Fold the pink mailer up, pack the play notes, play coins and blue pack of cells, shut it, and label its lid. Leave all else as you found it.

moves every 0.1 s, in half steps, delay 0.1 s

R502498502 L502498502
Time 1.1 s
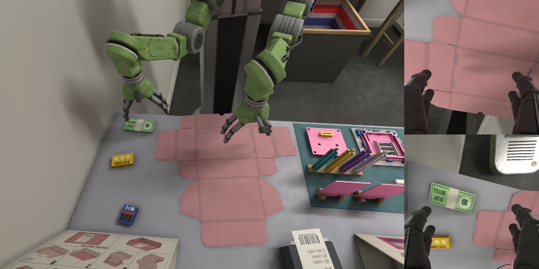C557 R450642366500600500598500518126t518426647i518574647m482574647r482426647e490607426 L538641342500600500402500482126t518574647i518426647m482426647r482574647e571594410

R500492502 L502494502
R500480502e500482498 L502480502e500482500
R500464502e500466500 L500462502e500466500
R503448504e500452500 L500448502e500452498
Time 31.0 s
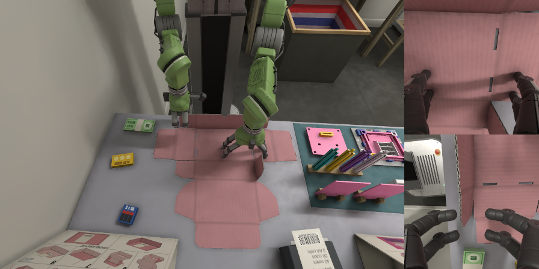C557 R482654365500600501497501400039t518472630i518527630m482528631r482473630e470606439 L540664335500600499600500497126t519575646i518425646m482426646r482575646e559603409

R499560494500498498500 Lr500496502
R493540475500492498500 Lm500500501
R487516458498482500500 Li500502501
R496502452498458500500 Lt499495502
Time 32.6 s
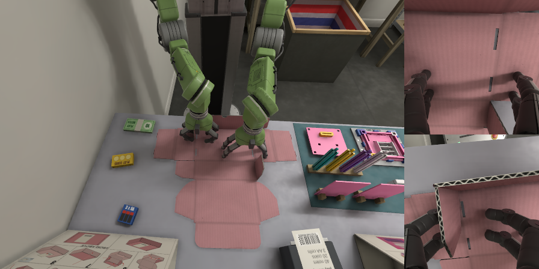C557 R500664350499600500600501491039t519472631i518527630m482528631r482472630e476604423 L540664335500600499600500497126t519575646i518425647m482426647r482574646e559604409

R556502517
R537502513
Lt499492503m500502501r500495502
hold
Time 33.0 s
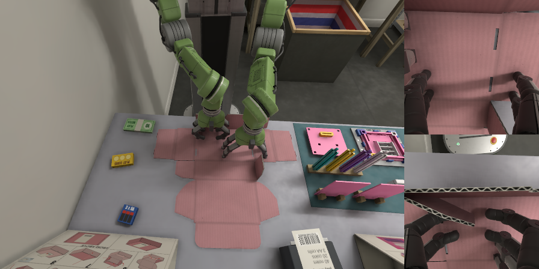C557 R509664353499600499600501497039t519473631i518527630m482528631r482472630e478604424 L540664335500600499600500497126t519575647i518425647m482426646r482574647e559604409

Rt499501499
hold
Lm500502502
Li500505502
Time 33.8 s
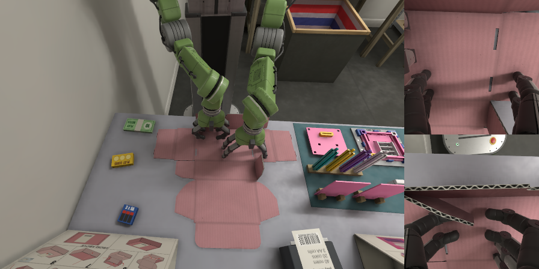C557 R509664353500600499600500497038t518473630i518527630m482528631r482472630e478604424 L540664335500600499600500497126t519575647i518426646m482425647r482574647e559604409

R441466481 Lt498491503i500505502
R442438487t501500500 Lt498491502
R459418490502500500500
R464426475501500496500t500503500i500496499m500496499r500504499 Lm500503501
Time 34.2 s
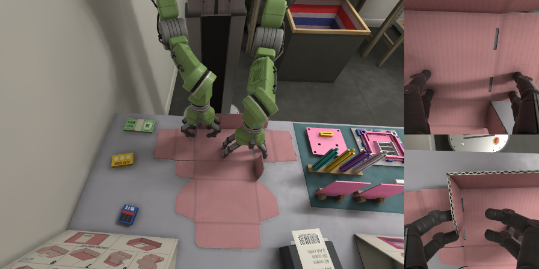C557 R499655351500600499600500497039t518472630i518527630m482528631r482472630e476602424 L540664335500600499600500497126t518574646i518426646m482425647r482574647e559604409

R461452449502500489500t500501500i500499500m500498500r500502500
R450478424501500484500t500503500i500495499m500495499r500504499 Lm500504501
R445494409500500480500t500500501i500501500m500500501r500500501 Li500506503
R444508405498500480500 Lt499491504m500504501
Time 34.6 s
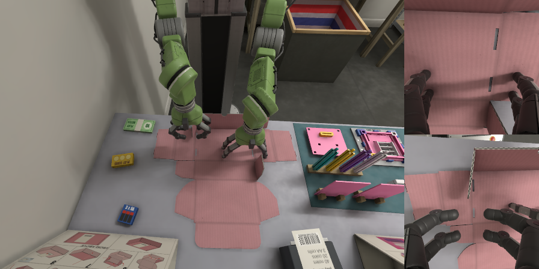C557 R491646340509600500600491497033t519475630i518524630m482524630r482475630e474598417 L540664335500600499600500497126t518574646i518425646m482425646r482574647e559604409

R449522410499500484500t500499500i500502501
R464548420m500501500r500499500
R478566431
R492552459498500498500
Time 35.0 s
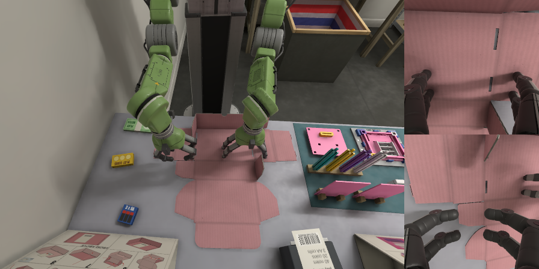C557 R482652323519598500598481497036t519474631i518526631m482525631r482474631e470595401 L540664335500600499600500497126t518574647i518426647m482426646r482574647e559604409

R499522484
hold
hold
hold
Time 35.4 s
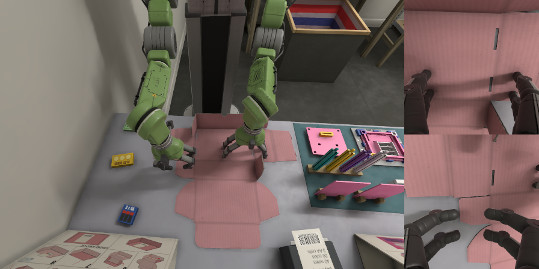C557 R481657320519598500598481497036t519474631i518526631m482526631r482474631e469594396 L540664335500600500600500497126t518574647i518426647m482426646r482574647e559603409

Lm500504502
R500512498 Lt499490503
R500532498
R498544498
R498544498
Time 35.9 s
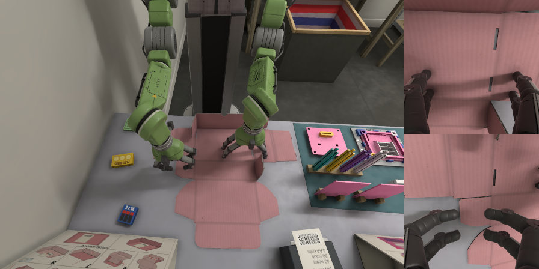C557 R481659320519598499598481497036t519474631i518526631m482526631r482474631e469595397 L540664335500600500600500497126t518574647i518426647m482426646r482574647e559603409

R498536498 Lr500495502
R502526498 Li500506502
R502518500 Lt499490503
R504508499
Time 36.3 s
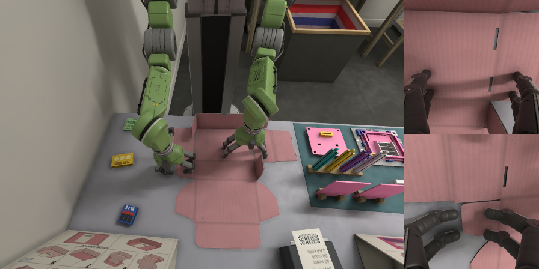C557 R481667319519598499598481497036t519474631i518526631m482526631r482474631e469595396 L540664335500600499600500497126t518574647i518426647m482426647r482574647e559604409

R508504500
R512504500
R514504499
R516504499 Lr500494501
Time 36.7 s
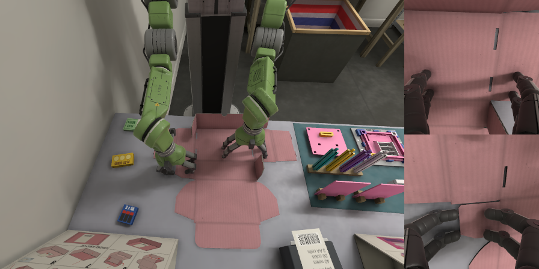C557 R482667319519598499598481497036t519474630i518526631m482526631r482474630e470596396 L540664335500600499600500497126t518574646i518426646m482426647r482574647e559604409

R516504499
hold
R510502500t500504500 Lr500495502
R510498500r500504500
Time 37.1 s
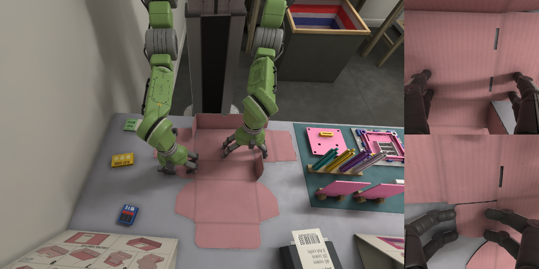C557 R483667319519598499598481497040t519471631i518526631m482526631r482471631e470595396 L540664335500600499600500497126t518575646i518426647m482426647r482573646e559604409

R510494500t500506499r500505499 Lt500490503
R510490500t500502499i500494498m500494498r500508497
R510484500
R512478500r500508497 Lr500495503
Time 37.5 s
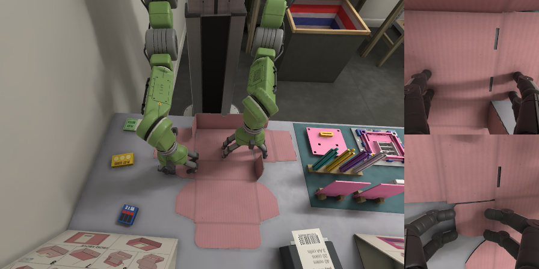C557 R483666319519598499598481497040t519469632i518525631m482525630r482470632e470595396 L540664335500600499600500497126t519575646i518426647m482426647r482574646e559604409

R514476499
R518476498 Lt499489504
R508482500
R490494500
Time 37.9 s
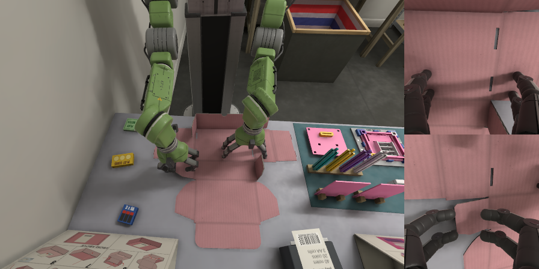C557 R484661319519598499598481497035t519469632i518521629m482520629r482470631e471595396 L540664335500600499600500497126t519574646i518426647m482426647r482574647e559604409

R480512500t500503499i500497500m500497500r500509498
R485526499t500501500i500507502m500508502r500497501 Lm500503501
R494534499 Lr500496501
R498536498 Lt499491503
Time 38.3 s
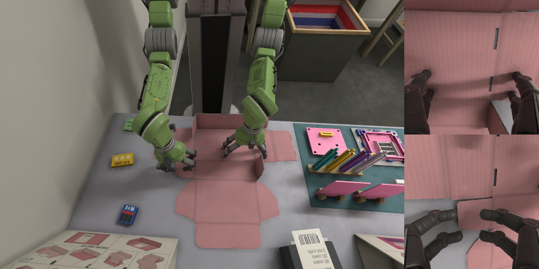C557 R482662319519598499598481497032t519473631i518520629m482520629r482478629e470595396 L540664335500600499600500497126t519574647i518426646m482426647r482573647e559604409

R498528498
Rm500501500
Lt498491503i500506503
R502504500t500499500 Lr500497501
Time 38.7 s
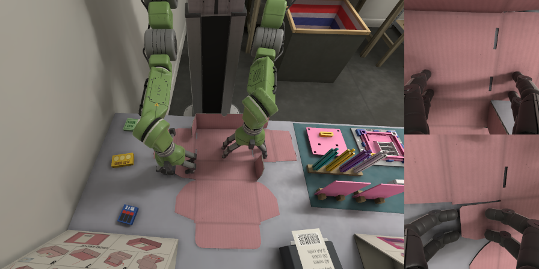C557 R481667320519598499598481497038t519473630i518527631m482528631r482473630e469596396 L540664335500600499600500497126t519574647i518426646m482426646r482573647e559603409

Lt498492503
R506504499
R514504497 Li500506502
R518498498
R512488500
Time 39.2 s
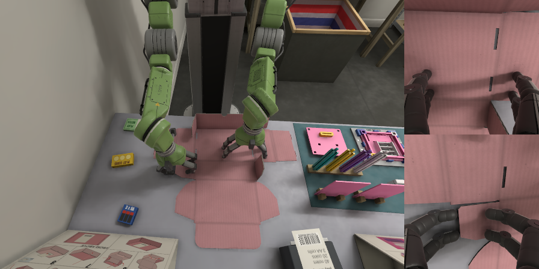C557 R482667319519598499598481497039t519472630i518527631m482528631r482472630e470596396 L540664335500600499600500497126t518574647i518426647m482426647r482574647e559603409

R510478498
R510470498 Lt499492503
R516464499r500502500
R524460497r500503500
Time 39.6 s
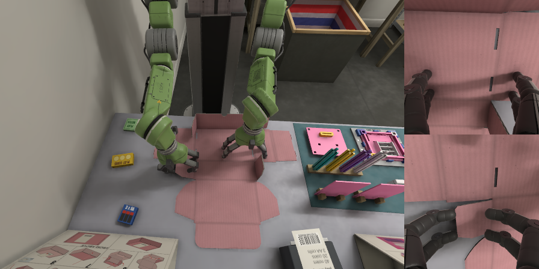C557 R484663319519598499598481497041t519471631i518527631m482528631r482470631e470595396 L540664335500600500600500497126t518574647i518427647m482427647r482574646e559603409

R532458498t499502500
R538462498t499503500r500503499 Lt499492502i500505501
R544472497 Lm500502501
R550482496t500502500r500502499 Lt499493502
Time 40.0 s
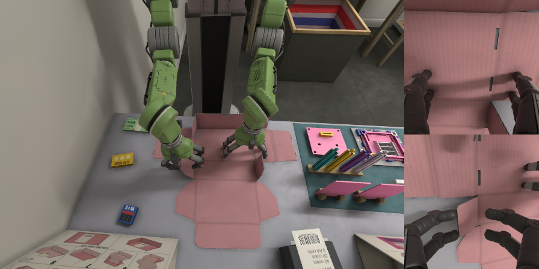C557 R489655319519598499598481497039t518472631i518527631m482528631r482472631e472594397 L540664335500600500600500497126t518574647i518426647m482426647r482574646e559603409

R550490496 Li500505502
R548498496r500501500 Lr500497502
R546504497
R544510497r500499501
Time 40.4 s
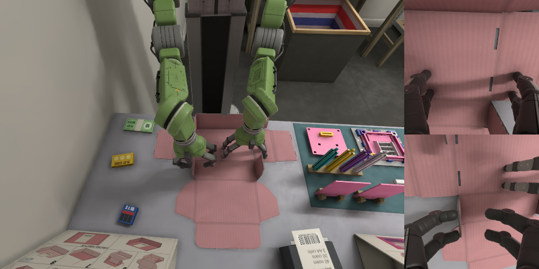C557 R499652319519598499598481497038t518473631i518527631m482528631r482473630e476593395 L540664335500600499600500497126t518574646i518426646m482426647r482574647e559604409

R542518498500500500500t501499500
R540524496r500499500 Lr500497501
R536528497 Li500505503
R530534498
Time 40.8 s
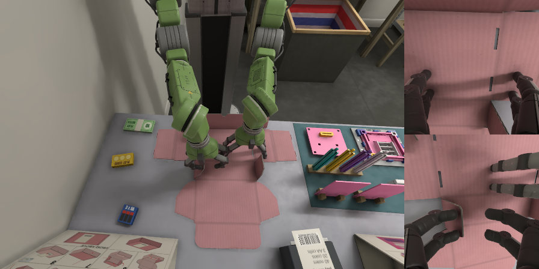C557 R507655319519598499598481497039t519473631i518527631m482528631r482473631e480593394 L540664335500600499600500497126t518574646i518426646m482426647r482574647e559604409

R522530498
hold
hold
R500502500
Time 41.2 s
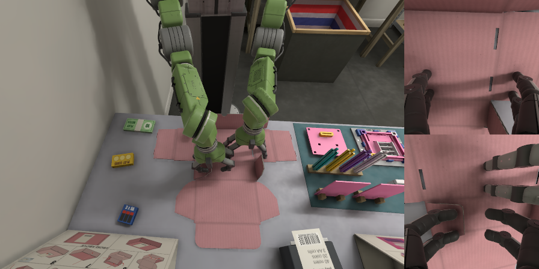C557 R512660318519598499598481497039t519472631i518527631m482528631r482472630e482593393 L540664335500600499600500497126t518574646i518426647m482426647r482574647e559604409

Lt498493503r500497501
Rt499500500 Li500505501
R500502498
Lr500497500
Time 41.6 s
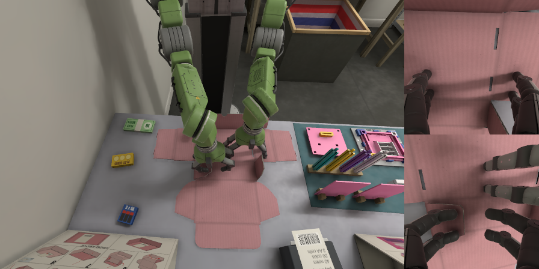C557 R512660319519598499598481497039t519472631i518527631m482528631r482472630e482593393 L540664335500600499600500497126t518574647i518426647m482426647r482574647e559604409

Rt500499500
hold
Lr500498501
Lm500502501
R491490498 Lt499493502
